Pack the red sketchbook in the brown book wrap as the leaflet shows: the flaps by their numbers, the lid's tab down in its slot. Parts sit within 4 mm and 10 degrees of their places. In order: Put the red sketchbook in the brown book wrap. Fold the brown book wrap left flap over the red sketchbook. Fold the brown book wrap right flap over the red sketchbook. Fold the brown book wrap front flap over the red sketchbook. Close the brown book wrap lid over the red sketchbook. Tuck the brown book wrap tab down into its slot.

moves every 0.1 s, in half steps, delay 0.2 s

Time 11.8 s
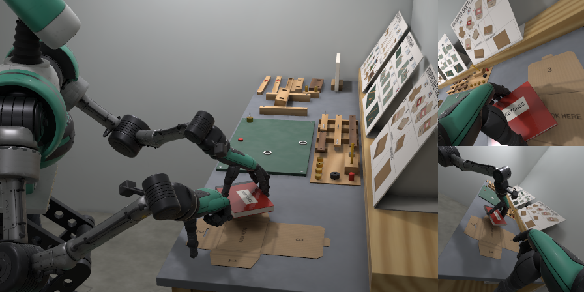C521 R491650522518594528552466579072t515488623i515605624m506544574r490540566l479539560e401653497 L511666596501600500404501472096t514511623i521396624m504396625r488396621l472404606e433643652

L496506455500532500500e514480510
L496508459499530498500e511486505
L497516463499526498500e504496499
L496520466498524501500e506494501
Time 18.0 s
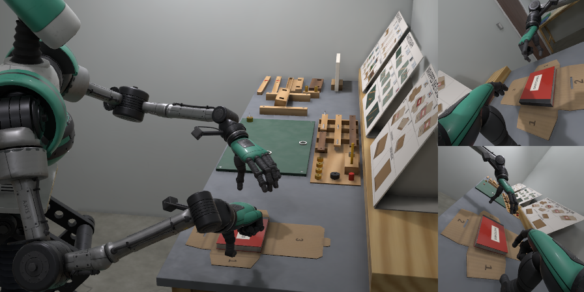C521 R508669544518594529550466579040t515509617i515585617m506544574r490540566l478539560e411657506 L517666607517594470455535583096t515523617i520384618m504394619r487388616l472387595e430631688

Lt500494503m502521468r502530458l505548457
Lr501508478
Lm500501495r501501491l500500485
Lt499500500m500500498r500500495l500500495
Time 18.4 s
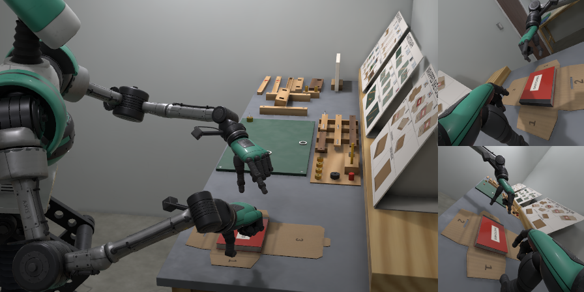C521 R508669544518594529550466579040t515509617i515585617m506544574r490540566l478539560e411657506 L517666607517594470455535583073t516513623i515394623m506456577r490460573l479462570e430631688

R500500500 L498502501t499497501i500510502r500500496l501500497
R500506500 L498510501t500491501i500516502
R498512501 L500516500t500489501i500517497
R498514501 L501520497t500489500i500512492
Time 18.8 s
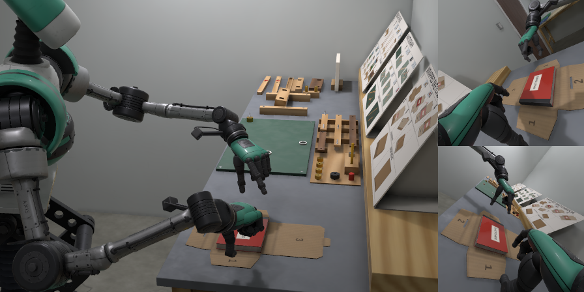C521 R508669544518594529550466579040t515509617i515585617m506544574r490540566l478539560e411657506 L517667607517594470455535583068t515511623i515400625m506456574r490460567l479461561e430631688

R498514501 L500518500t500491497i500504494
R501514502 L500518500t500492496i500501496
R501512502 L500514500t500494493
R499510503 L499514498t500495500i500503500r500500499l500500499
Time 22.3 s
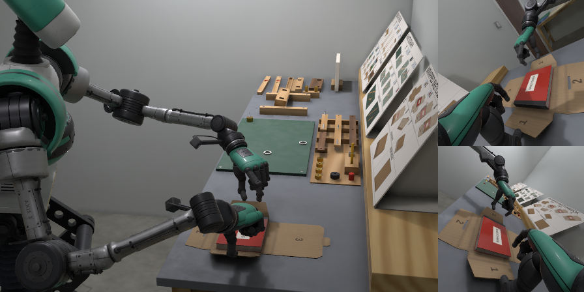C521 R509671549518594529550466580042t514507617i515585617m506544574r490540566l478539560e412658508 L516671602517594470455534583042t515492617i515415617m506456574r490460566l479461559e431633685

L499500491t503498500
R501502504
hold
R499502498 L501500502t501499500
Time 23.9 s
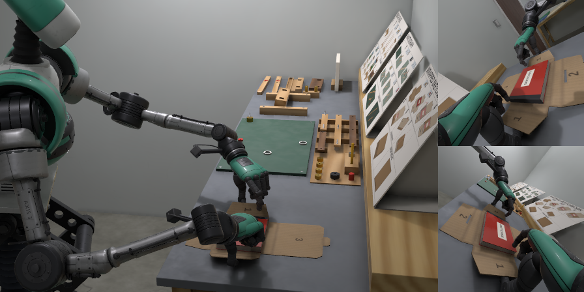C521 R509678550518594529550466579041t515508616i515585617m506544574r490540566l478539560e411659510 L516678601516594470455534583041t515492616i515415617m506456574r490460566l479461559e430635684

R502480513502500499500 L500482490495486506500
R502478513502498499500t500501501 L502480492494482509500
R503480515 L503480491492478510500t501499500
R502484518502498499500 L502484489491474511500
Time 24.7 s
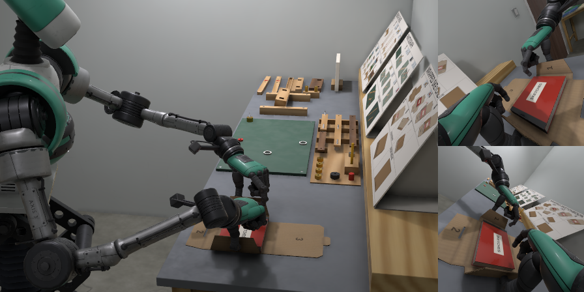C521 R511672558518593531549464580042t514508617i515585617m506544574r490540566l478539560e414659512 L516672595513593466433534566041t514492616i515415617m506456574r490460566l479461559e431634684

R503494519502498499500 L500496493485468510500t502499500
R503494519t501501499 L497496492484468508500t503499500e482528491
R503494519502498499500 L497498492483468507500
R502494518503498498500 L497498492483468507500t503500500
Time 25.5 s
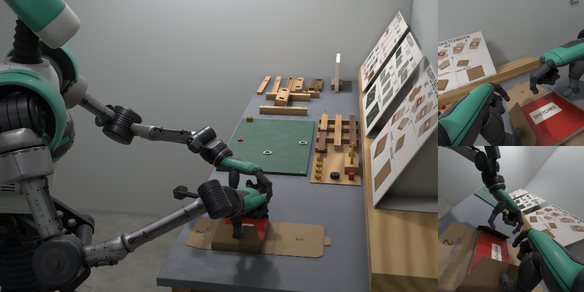C521 R512670566519592533546462580040t515509616i515585617m506544574r490540566l478539560e417660515 L516670592519586452408532521040t516491617i515415617m506456574r490460566l479461559e423646679

R500510507502498499500 L495514506488464501500t501501500
R501512504503498498500 L493516507493464500500
R499512503t500500501 L494518509498464501500t500501500e466532458
R500512500503498501500 L496516508500468500500t499502500e480520470
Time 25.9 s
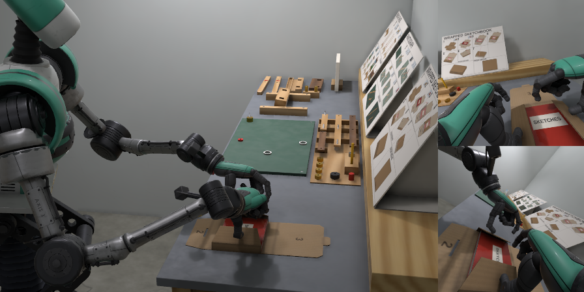C521 R512671568519592534545461580040t515509616i515585617m506544574r490540566l478539560e417660516 L516671592530580448405532493039t516490616i515415617m506456574r490460566l479461559e415655671

L496512505500480500500t498503500
R502504499500500500500
R500502500t500498500 Lt497503500
Lt496503501
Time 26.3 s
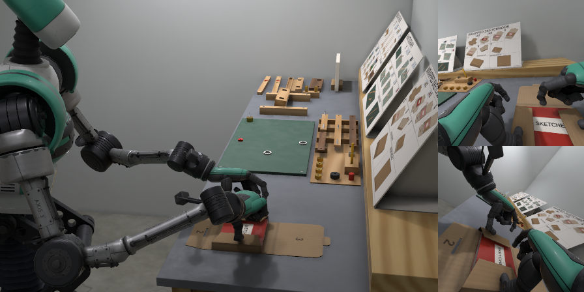C521 R512673568519591536543459580039t515510617i515585617m506544574r490540566l478539560e417660516 L515673594541579454409531473039t518490616i515415617m506456574r490460566l479461559e410660665

R501500502t500495503i500503505 Lt496503501
R503496505497498502500t500489508i500509508 L501508504t496504501
R503494508491498504500t495484507i500514507 L500508507
R503498508489498505500t496481503i501512503 L500508507t496503500
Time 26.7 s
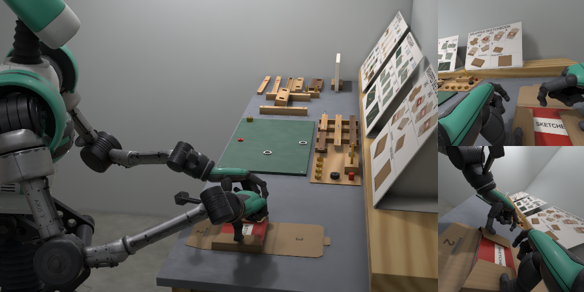C521 R512673568519591536543459580040t516510617i515586619m506544574r490540566l478539560e417660516 L515673594541579454409531472040t516491617i515415617m506456574r490460566l479461559e410660664

R504506507490498507500t501479498i501510499 L502508506
R503510505490498507500t502480496 L502508506
R503510505489498505500t504483495 L502508506
R502510506489498505500t503486495 Lt495501499
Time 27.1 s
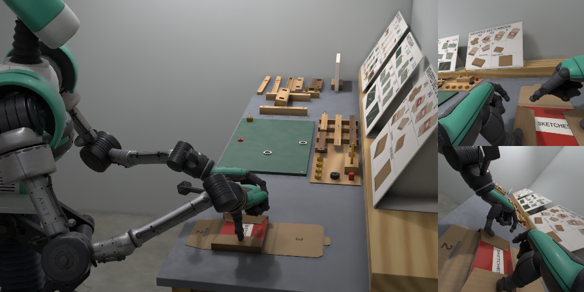C521 R513671570515594530543467584059t514499625i515602625m506544574r490540566l478539560e421659516 L515673595541579454409531472041t516492617i515415617m506456574r490460566l479461559e410660665

R503510508489498505500
R504508509490498507500t503496499i500501500 L501508504
R504506509487500506500t503501501
R504506509487500506500t502504501
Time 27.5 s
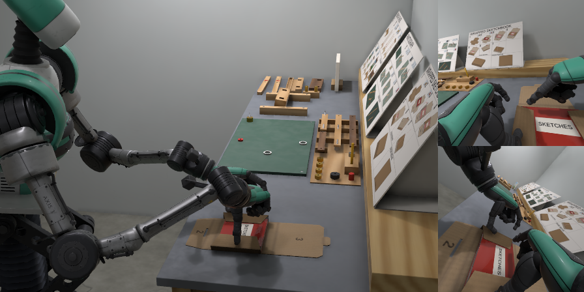C521 R513672571511597522543476587077t517482620i515605624m506544574r490540566l478539560e425657516 L515673595541579454409531472041t515492616i515415617m506456574r490460566l479461559e410660665

R504506509486500507500t502506502
R504506509486502507500t502506502
R504508509486502507500t502505502 Lt498501500
R503508508487500506500t502504502
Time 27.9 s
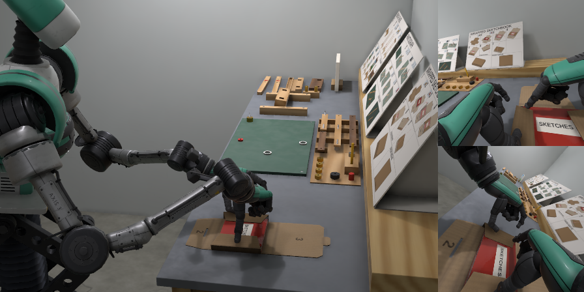C521 R514674573505599512544487589076t518483621i515604624m506544574r490540566l478539560e430655517 L515673595541579454409531472041t514492616i515415617m506456574r490460566l479461559e409660666

R503506505491500504500t501504501 L499506503503502501500
R502502503496500501500t501503501 L496496505504504502500t499501501
R501502502 L490484507507508503500
R498502501500500500500t499502501 L481476508510516500500
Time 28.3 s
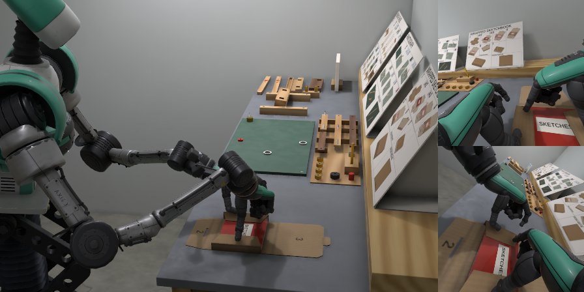C521 R514675574500600502545498590071t520487623i515604624m506544574r490540566l478539560e434653519 L515673595541579454409531473040t514491616i515415617m506456574r490460566l479461559e410660666

R498504501 L475474505513522501500t502500500
Rt500501500i500502499 L467484501513526501500
R501506502 L463494496516530502500t502499499
Ri500503499 L459498494518532498500
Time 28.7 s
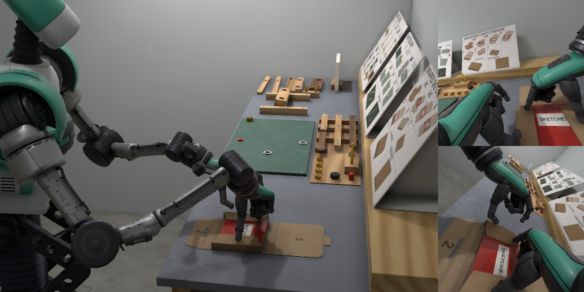C521 R514676574500600501545499590071t519488623i515604624m506544574r490540566l478539560e434653519 L511669597535583456406532484041t513492617i515415617m506456574r490460566l479461559e411657672

R501506502 L458496492518534498500e507472549
L457498490517534496500e507470546
R501508502i500503499 L458498492515534494500
L460500491515534494500
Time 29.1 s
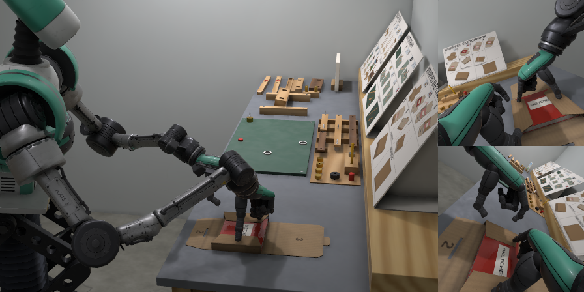C521 R514676574500600501545499590072t520487622i515605624m506544574r490540566l478539560e434653519 L502668596527587459406533510040t515491616i515415617m506456574r490460566l479461559e412653681

Rt500503501 L465498488515534494500
Rt500504501 L468502485515532494500
Ri500499500 L470504481515530494500
Rt500505501 L470508477514528493500
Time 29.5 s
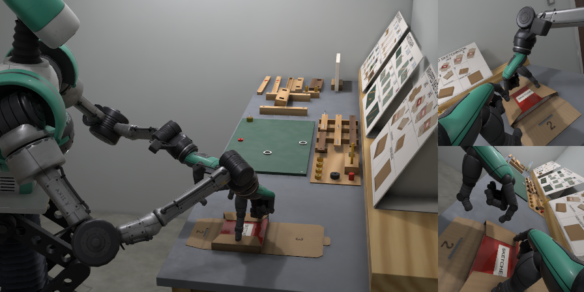C521 R514676574500600501545499590074t520487622i515608623m506544574r490540566l478539560e434653519 L493667594522591464414535537040t515491616i515415617m506456574r490460566l479461559e413647689

Rt500506501 L470512474512528492500
Ri500499501 L472516473510528490500
Rt500504500 L475516471510526490500
Ri501498501 L478518467509524492500
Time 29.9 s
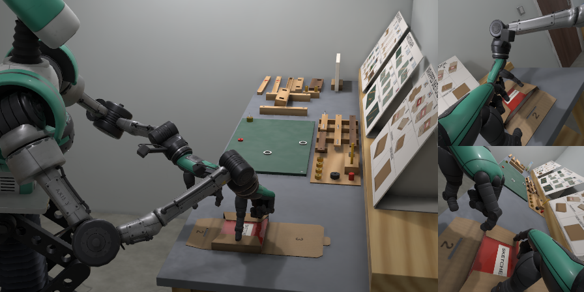C521 R514676574500600501545499590072t520488623i515607623m506544574r490540566l478539560e434653519 L486669589520593470426535558040t515491616i515415617m506456574r490460566l479461559e416644691

R500508500t500502500i501498501 L483520468507520493500
Ri501498501 L492512481504512495500
Rt500503501 L498504494502504499500
Rt499504501
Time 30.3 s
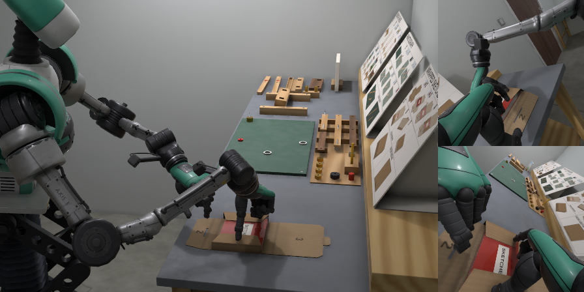C521 R514676574500600500545500590071t521489622i515606623m506544574r490540566l478539560e434652519 L482673583521594473440535572040t515491616i515415617m506456574r490460566l479461559e418643689

Rt497504501
L502502499
Rt496504501 L502512496500498500500
L503520493500496500500
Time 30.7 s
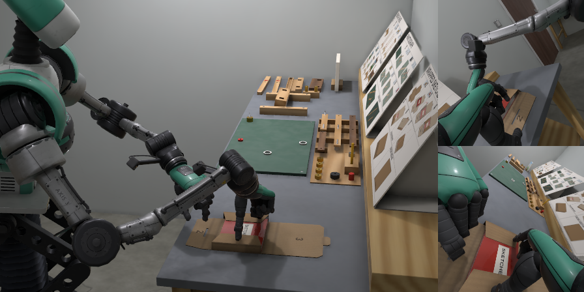C521 R514676575500600501545499589071t520489622i515605624m506544574r490540566l478539560e434653519 L481674582521594473442535574040t515491616i515415617m506456574r490460566l479461559e419643689

Rt496504501 L502520496
Rt495504501 L504516499
L503512501
L502506499
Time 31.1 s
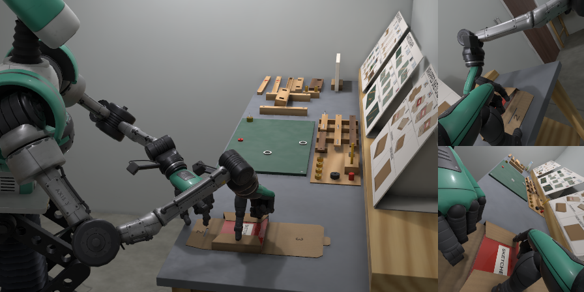C521 R514676575500600501545499589071t520489622i515605624m506544574r490540566l478539560e434653519 L482677581522594473440535573040t515491616i515415617m506456574r490460566l479461559e418645687

Rt494505501 Lt500500501
hold
hold
Rt494504500 L509504499t501501501
L515504497
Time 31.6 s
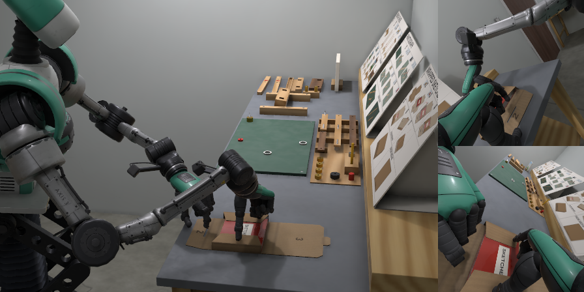C521 R514676575500600501545499589070t518489623i515605624m506544574r490540566l478539560e434653519 L482678581522594473441535573040t515491616i515415617m506456574r490460566l479461559e418645687

Rt494504500 L518504498
Rt494504500 L518504498
L513504498
L512504499
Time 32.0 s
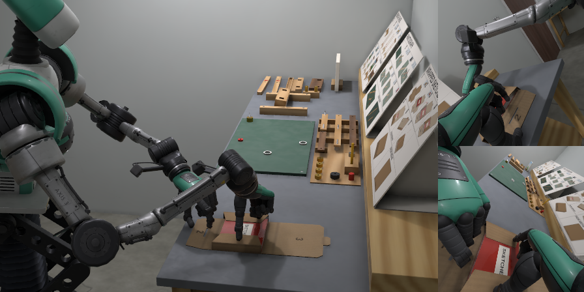C521 R514676575500600501545499589070t517490622i515605624m506544574r490540566l478539560e434653519 L484678581522594474441534573040t516491616i515415617m506456574r490460566l479461559e419645686

L509502499t498499500
Ri500500499 L506498501t497499500
L506490501t496499500
L506484501t496498500
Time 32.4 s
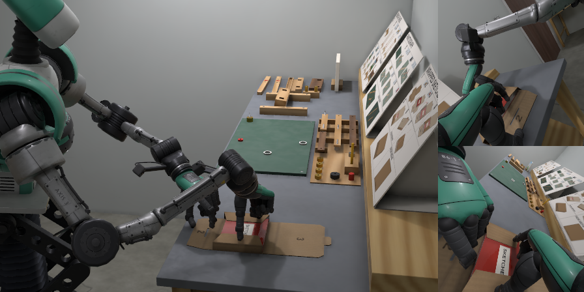C521 R514676575500600501545499589069t515491622i515605624m506544574r490540566l478539560e434653519 L485678580522594474440534573042t517493617i515415617m506456574r490460566l479461559e420644685

L504480499
Ri500503499 L506478498
Ri500504499 L511476498
Rt498503501 L515476497t497498499
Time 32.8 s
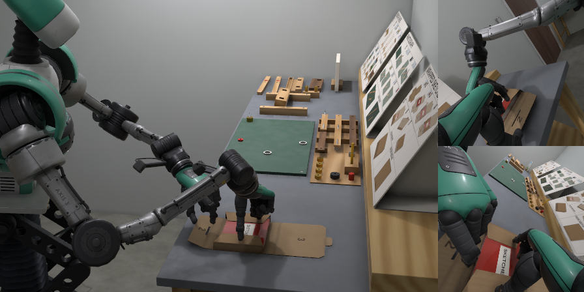C521 R514676575500600501545499589067t514491622i515603625m506544574r490540566l478539560e434653519 L486674580522594473440535572041t515492617i515415617m506456574r490460566l479461559e421644686

Rt498502501i500503499 L518476498
L521474495
Rt500502501i501501500 L525476495t498497499
Rt500502500 L525478495e523482494
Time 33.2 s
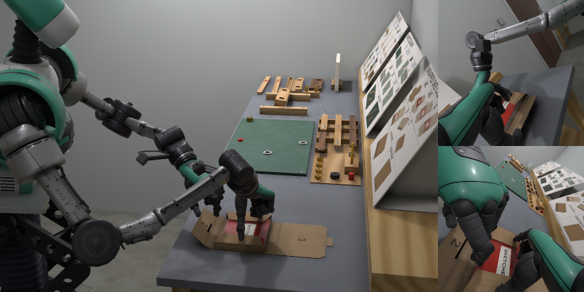C521 R514676575500600501545499589069t513491623i515607623m506544574r490540566l478539560e434653519 L488669580522594473440535572041t514492617i515415617m506456574r490460566l479461559e423642685

Rt501502500 L524484496
Ri501499501 L519490497
Rt501501500 L512496497
Rt502501500i501498501 Lt499499500
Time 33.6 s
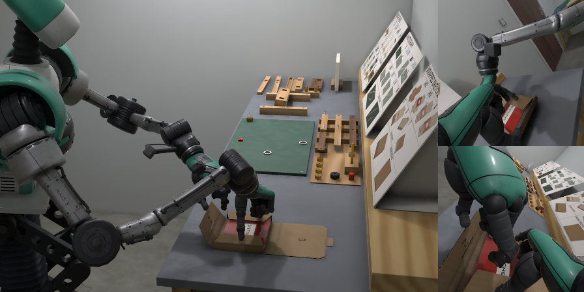C521 R514676575500600501545499589069t513491623i515608623m506544574r490540566l478539560e434653519 L493665579522594473440534573040t514491616i515415617m506456574r490460566l479461559e427638684

hold
hold
Rt503501501i501498501 L483498507502502503500t500499500
L461496514505504504500
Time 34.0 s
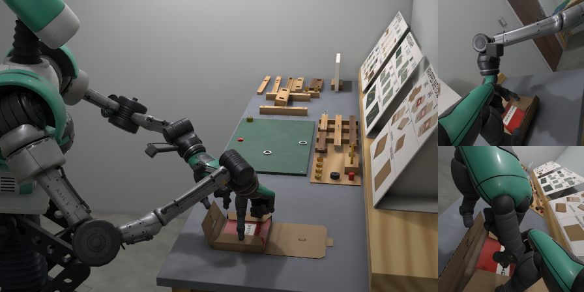C521 R514676575500600501545499590069t514491622i515607623m506544574r490540566l478539560e434653519 L494664579522594474440534573040t514491616i515415617m506456574r490460566l479461559e428638683

Ri500498501 L451496524508506504500t501500500
L448504530510506508500
L446510542511506509500t501501500
Rt503501500 L443514551512508511500
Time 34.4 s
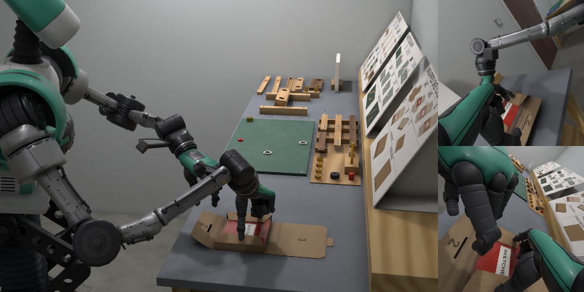C521 R515676575500600501544499590069t515491623i516606624m506544574r490540566l478539560e435653519 L486664583519596477442530576039t514490616i515415617m506456574r490460566l479461559e426637687

L443518563515510512500
L445522571515510512500
L445526576516510513500
L446530578518510512500
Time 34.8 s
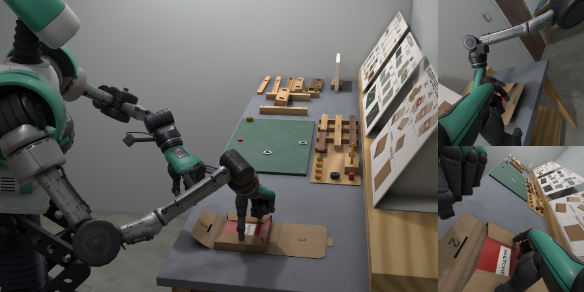C521 R515676575500600501544499590069t515491623i516606624m506544574r490540566l478539560e435653519 L473667595511598485445518581040t515491616i515415617m506456574r490460566l479461559e420634697

Rt504501500i500499500 L449532578518510512500
L453530573517510510500e457464544
L471520546510506508500
L490508517
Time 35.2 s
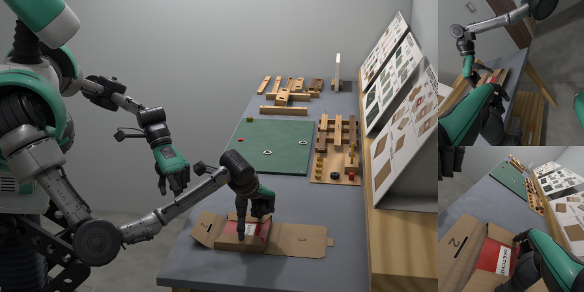C521 R515676575500600501544499590069t515491623i515605624m506544574r490540566l478539560e435653519 L462674612502600497449504586040t515491616i515415617m506456574r490460566l479461559e410628708

hold
hold
Ri499498500
Ri499497501
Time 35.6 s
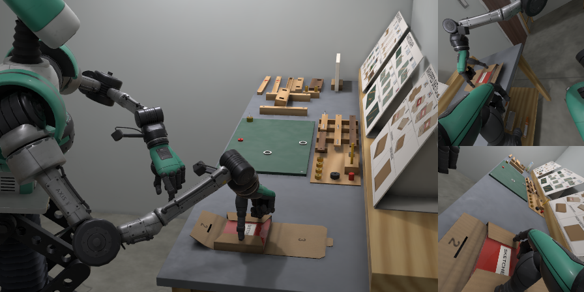C521 R515676575500600501544499590069t515491622i515606623m506544574r490540566l478539560e434652519 L459675616500600500451501587040t515491616i515415617m506456574r490460566l479461559e407625712

Ri500496501 Lt505498501i500497501m500500501
Rt504501500i500495501 Lt529484502i501485501m499501515r500501505l500500502
Rt505501500i501494501 Lt550463493i504464496m498471545r498491534l500500514
Ri501495502 Lt552442477i507455487m497418544r494450554l492478540
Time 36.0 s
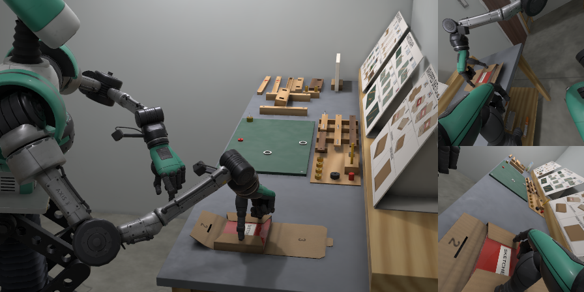C521 R515676575500600501544499590068t515491622i515603624m506544574r490540566l478539560e434652519 L459675616500600500451500587040t518490617i515413618m506457575r490460566l479461559e407625711

Ri501494502 Lt527432463i509459479m499398515r492405533l482436537
Ri501493502 Lt492437461i508476483m500422487r494404498l478419511
Rt504501501i501493502 Lt482460475l486438487
Rt503501501i501493502 Li503496497m501490491l497473483
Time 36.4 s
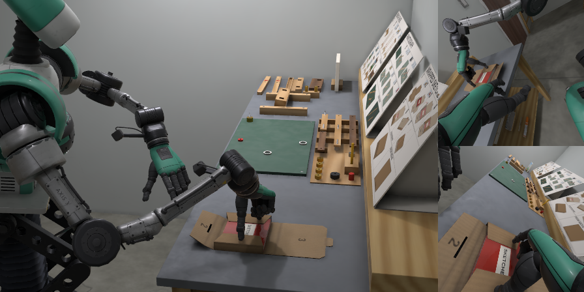C521 R515676575501600501544499590066t516491622i515601625m506544574r490540566l478539560e434652519 L459675616500600500451500587044t576425591i523363603m504369620r483393620l467423605e407625711

Lt493494496i501499499m500493493r500495494l502492492
L501508502t496499501
L504524502
L508536502
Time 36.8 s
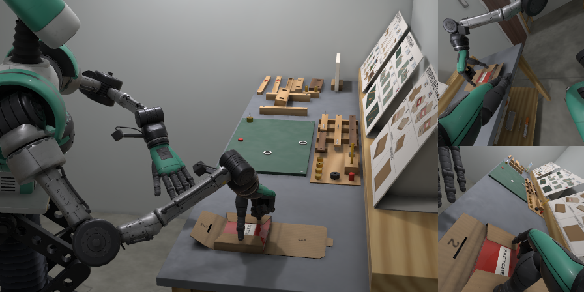C521 R515676575501600502544498590066t516490623i515598626m506544574r490540566l478539560e434653519 L459675616500600500451500587029t558396573i527357597m504348604r482356598l460378586e407625711

L516538502
Ri501496501 L522530500
L525518498500498500500
Ri501497501 L527502496500496500500
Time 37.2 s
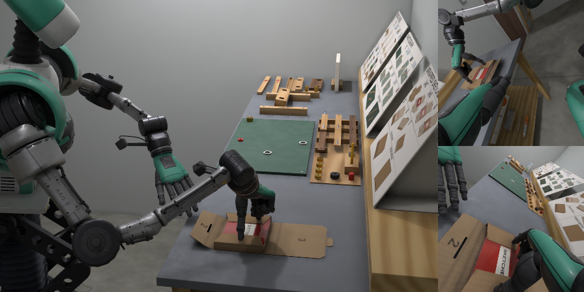C521 R515676575501600502544498590065t516491623i515598626m506544574r490540566l478539560e434653519 L462683617500600500451500587030t556396575i527357597m504346602r482355597l460377585e407627710

L527488496500494500500
Ri501498500 L525480498500494500500
L525474498501496497500
Ri500499500 L528470495501496497500
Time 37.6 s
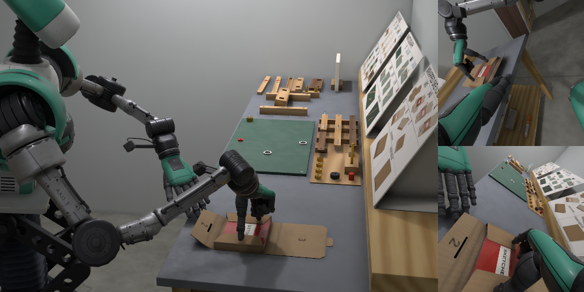C521 R515676575501600501544498590065t516491623i515598626m506544574r490540566l478539560e434653519 L467683616499600500448500585030t556396575i527357597m504346602r482355598l460377585e409628708

L530470494500494500500
L532474493
L532482490500496500500
L533492492m499500499
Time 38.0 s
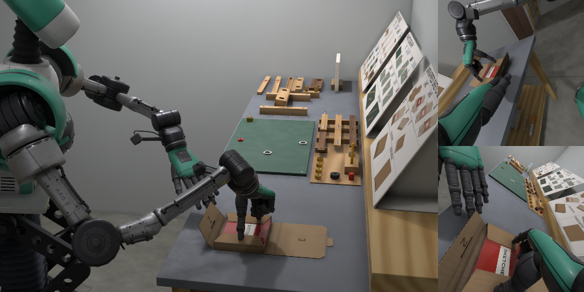C521 R515676575501600501544499590065t516491623i515599625m506544574r490540566l478539560e434653519 L473677615500600500445500584029t556396575i527357597m505347603r483356598l460377585e413627707

L534498494m498500499
R497508499497500502500i501498501 L533506495500498500500m498499498
R498506501493502504500 L531514496m497498498
R498500504486506507500 L527520496m497498498
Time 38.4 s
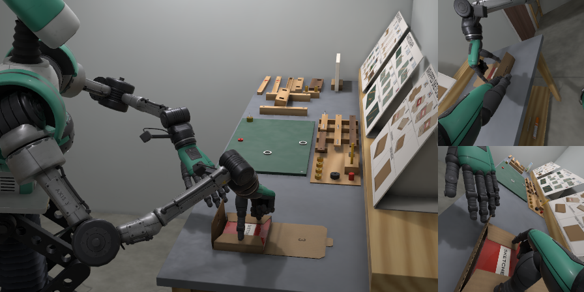C521 R514676575501600501544499590065t516491623i515599625m506544574r490540566l478539560e434652519 L480675614500600500444500583029t556396575i527357597m506348603r482355597l460377585e418628703

R497494507476508514500i502498500 L519524497m496499499
R497494509474514515500t498498500i502499500 L511524498m495499499
R494498509483522511500t496497500i502499500 L504522499
R488504508492530506500 L503518501
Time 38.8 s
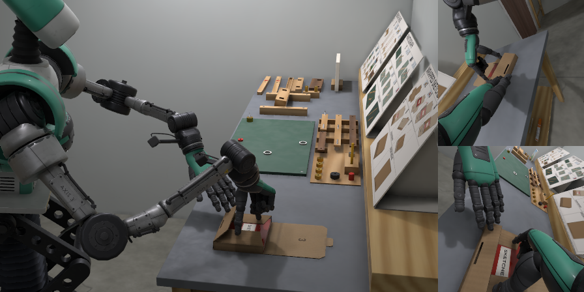C521 R514674575494599489548512587065t519491623i515600625m506544574r490540566l478539560e438650521 L484679613501600499444501583030t556396575i527357597m506346601r482355597l460377585e420629701

R487506509497534502500t498498500i502499500 L502514499m495502502
R488508508500530500500 Lm495503503
R491510504505520497500i502498501 Lm496504504
R491516501513512491500i501497501 Lm496503504
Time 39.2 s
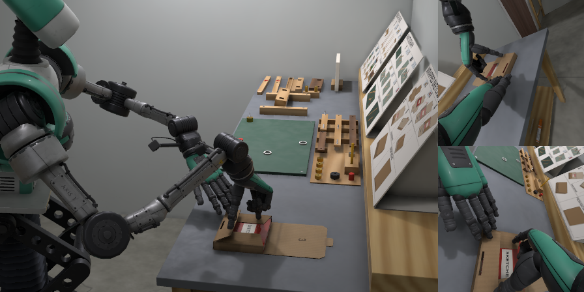C521 R511673577489598487566518573069t515488623i516600625m506544574r490540566l478539560e438651523 L484681612502600498444502583031t556396575i527357597m505344599r482355597l460377585e419630700

R492522498519506482500i501496501 Lm496503503
R493520497518502483500i501496501e449528486 L498504504m496503504
R496514498509500492500e472516495 L496498508m497504505e503490505
Ri501496501e490504500 L492488513
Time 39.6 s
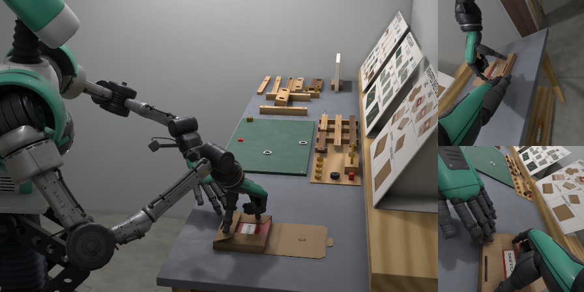C521 R510675578498600498573502569069t514487623i516599625m506544574r490540566l478539560e430655520 L484681612502600499444502583031t556396575i527357597m503345599r482355597l460377585e419630700

Ri500497501 L487480516m500504505
L487480513m501502502
Rt502502501 Lm503499499
R499510498 Lm503498497
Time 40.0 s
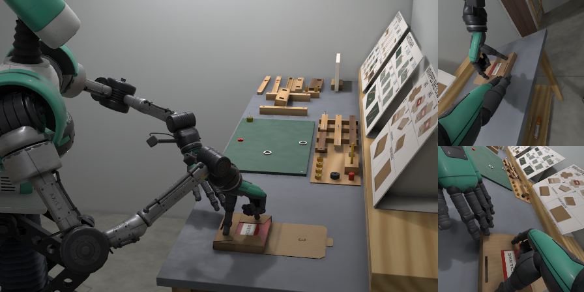C521 R510675578500600500573499569069t514486622i516597626m506544574r490540566l478539560e427657520 L482678615501600500444501583029t556396575i527357597m501349604r482355597l460377585e418628703

hold
Rt503502501i500498500
Rt503503501i500499500 L500502500
L498508501
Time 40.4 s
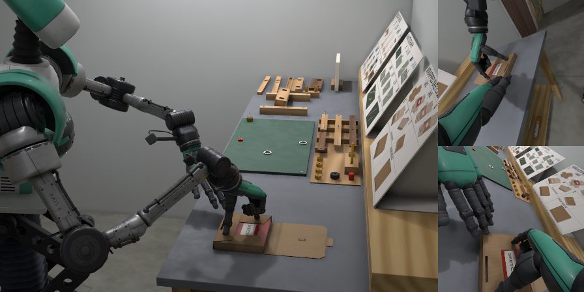C521 R510675578500600500573499569068t514487623i516597626m506544574r490540566l478539560e427657520 L482677616500600500444500583029t556396575i527357597m504347602r482355597l460377585e418627703

Ri500499500 L498512501
L499514503
Ri499499500 L501514502
Rt503503501 L501516502
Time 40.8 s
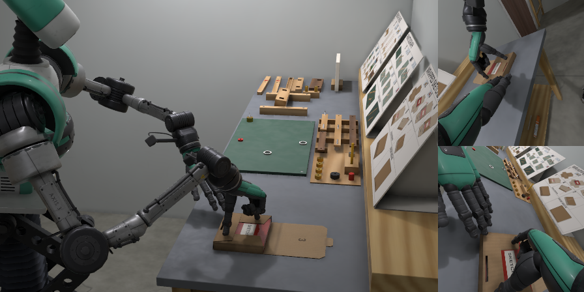C521 R510675578500600500572500569068t515487623i516597626m506544574r490540566l478539560e427657520 L482679616500600500444500583030t556396575i527357597m504347602r482355597l460377585e417628703

L500516500
Rt503504501i499498500 L499520503m500500501
L502518503
L501514502m500502503
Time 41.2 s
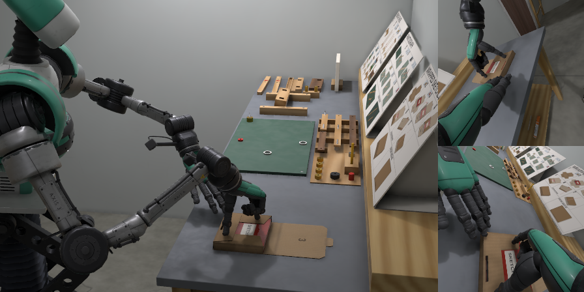C521 R510675578500600500572500569068t514487623i515598626m506544574r490540566l478539560e427657520 L482681616501600499444502583031t556396575i527357597m504345599r482355597l460377585e417629703

Rt504504501i500497501 Lm499505507
Lm499507508
Rt505504501i501496501 Lm499508510
Rt505504501 Lm499509511
